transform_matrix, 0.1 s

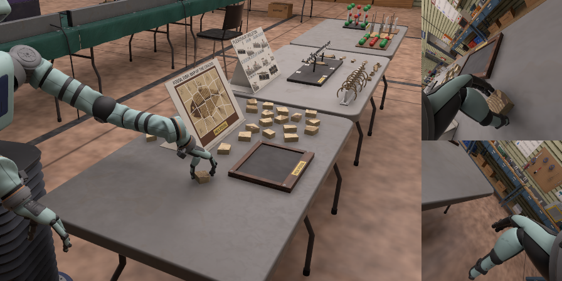R 451 -300 106, 0 0 -100, 100 -9 0, 81, tips 13 -10 103, 18 89 104, 3 90 105. L 711 224 22, -1 0 -100, -84 -54 0, 54, tips 13 -6 105, 18 -72 105, 3 -73 105. Base. Camera 968 -1031 771, -16 88 -44, 98 19 2
right matrix: 0.086 0.996 0.002 0.451 0.996 -0.086 0.001 -0.300 0.001 0.002 -1.000 0.106; gripper: 0.081; thumb: 0.013 -0.010 0.103; index: 0.018 0.089 0.104; middle: 0.003 0.090 0.105
left matrix: 0.544 -0.839 -0.006 0.711 -0.839 -0.544 0.001 0.224 -0.005 0.004 -1.000 0.022; gripper: 0.054; thumb: 0.013 -0.006 0.105; index: 0.018 -0.072 0.105; middle: 0.003 -0.073 0.105
base: 0.000 0.000 0.000

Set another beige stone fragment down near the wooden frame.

right matrix: 0.086 0.996 0.002 0.451 0.996 -0.086 0.000 -0.301 0.000 0.002 -1.000 0.105
left matrix: 0.544 -0.839 -0.006 0.710 -0.839 -0.544 0.002 0.224 -0.004 0.004 -1.000 0.027; gripper: 0.055; thumb: 0.013 -0.005 0.105; index: 0.018 -0.073 0.105
